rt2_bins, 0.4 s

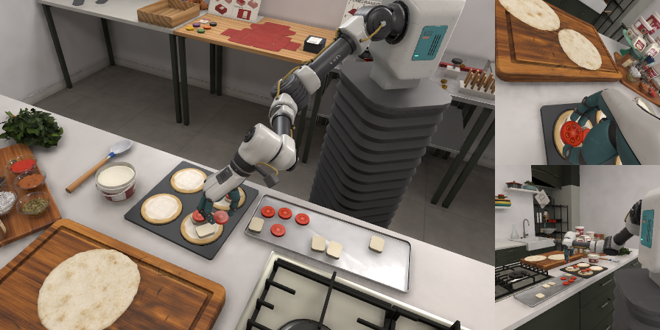R 395 -713 92, 0 1 -100, 18 -98 -1, 36, tips 15 20 125, 24 71 126, 6 71 125, -10 41 61, -21 39 56. Base. Camera 977 -815 758, -74 21 -64, 22 97 6

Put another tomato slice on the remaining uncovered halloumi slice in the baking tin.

0 119 105 103 128 129 136 200 128 128 128 128 128 128 128 128 128 128 128 128 128 128 128 128 128 128
